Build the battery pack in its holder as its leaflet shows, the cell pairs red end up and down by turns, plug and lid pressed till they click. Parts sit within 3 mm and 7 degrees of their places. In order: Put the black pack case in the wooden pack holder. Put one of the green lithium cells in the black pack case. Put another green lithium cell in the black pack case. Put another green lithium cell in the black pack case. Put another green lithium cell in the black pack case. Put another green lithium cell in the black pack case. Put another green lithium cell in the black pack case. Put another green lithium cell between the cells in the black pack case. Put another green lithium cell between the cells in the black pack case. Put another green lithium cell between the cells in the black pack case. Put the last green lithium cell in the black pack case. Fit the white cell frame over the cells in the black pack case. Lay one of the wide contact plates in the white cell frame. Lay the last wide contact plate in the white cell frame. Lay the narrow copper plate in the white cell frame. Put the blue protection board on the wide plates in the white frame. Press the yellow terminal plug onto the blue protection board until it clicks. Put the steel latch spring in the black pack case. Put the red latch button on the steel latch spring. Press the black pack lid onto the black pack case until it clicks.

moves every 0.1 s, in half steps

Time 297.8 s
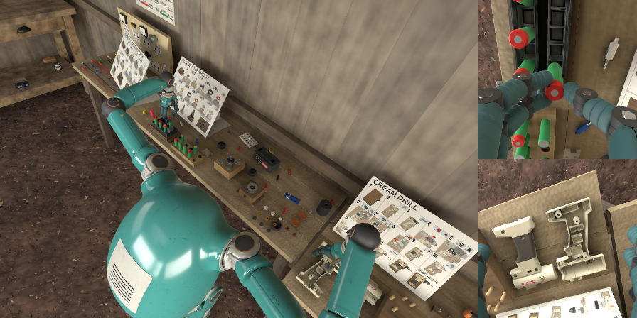C547 R600714332500600500447500585126t500425646i512574647m488574647e567688274 L433744540501600501569499573008t500513646i512488646m488488646e390689478

L500504500
hold
L500504500
L500506500
L500508500
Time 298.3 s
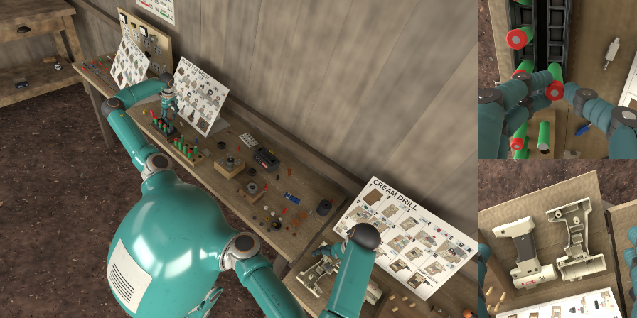C547 R600714332500600500447500585126t500425646i512574647m488574647e567688274 L433745540501600501569498573008t500513646i512488646m488488646e390689478

L500508500
hold
hold
hold
L500504500
L500510500
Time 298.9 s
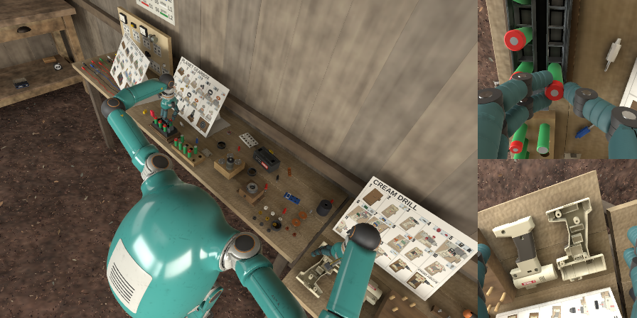C547 R600714332500600500447500585126t500425646i512574647m488574647e567688274 L433747540501600501569498573008t500513646i512488646m488488646e390689478

L500520500
L500526500
L500518500
hold
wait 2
Lt500495498i500503499m500503499
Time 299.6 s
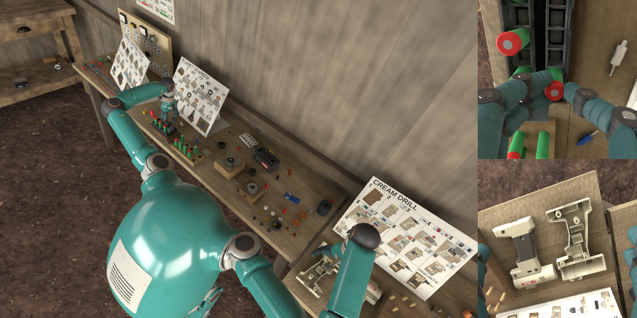C547 R600714332500600500447500585126t500425646i512574647m488574647e567688274 L433751540501600501569498573009t500513646i512487647m488487647e390689478

Lt500501500i500501500m500501500
Lt500502500i500499500m500499500
Lt500503500i500497500m500497500
Lt500503500i500496500m500496500
Lt500504500i500495500m500495500
Li500497500m500497500
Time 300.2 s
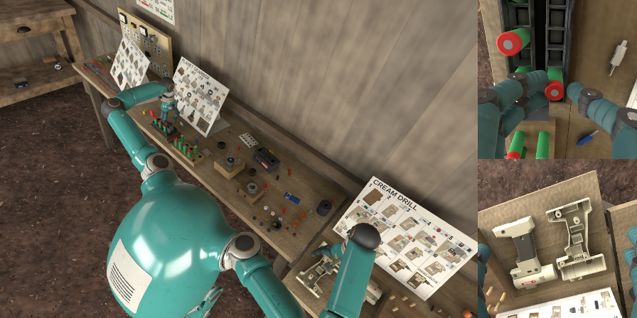C547 R600714332500600500447500585126t500425646i512574647m488574647e567688274 L433751540501600501569498573019t500518646i512483647m488483647e390689478

hold
hold
hold
L500488497500502500500
L502468496500504500500
L508458481500512500500e491506495
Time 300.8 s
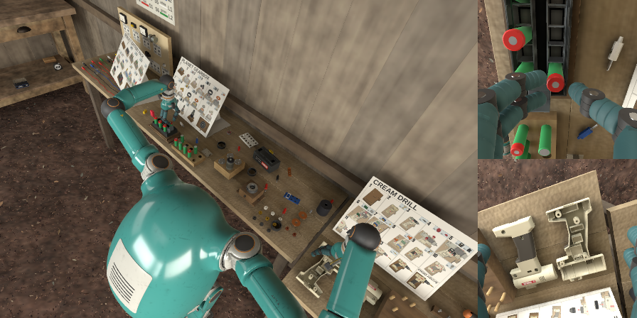C547 R600714332500600500447500585126t500425646i512574647m488574647e567688274 L433746539501600501571498571021t500520646i512482647m488482647e390688478

L522464453500526500500e483504485
L532476430501534502500
L536492416500534503500
L538498415498532501500
L536504419496530501500
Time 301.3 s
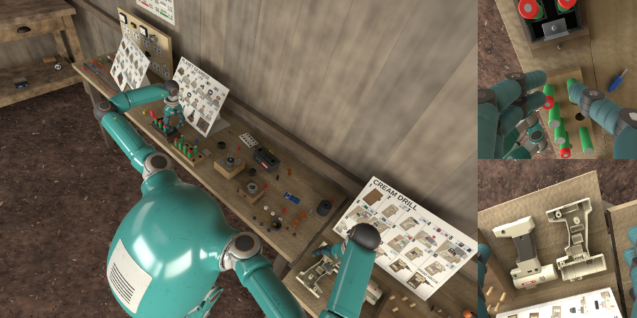C547 R600714332500600500447500585126t500425646i512574647m488574647e567688274 L442742519500600501588499547021t500520646i512482647m488482647e385688472

L529514440497524500500
L514526469497516500500
L505526491497508500500
L502514499
hold
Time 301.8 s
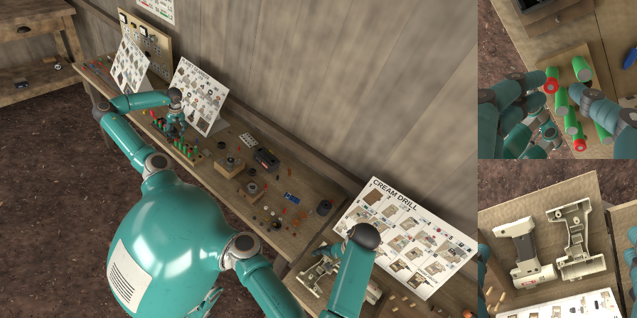C547 R600714333500600500447500585126t500425646i512574647m488574647e567688274 L446747513500600500593500537021t500520646i512482647m488482647e384688471

hold
L499512493
L500526487
L500530490
L499526496e497506500
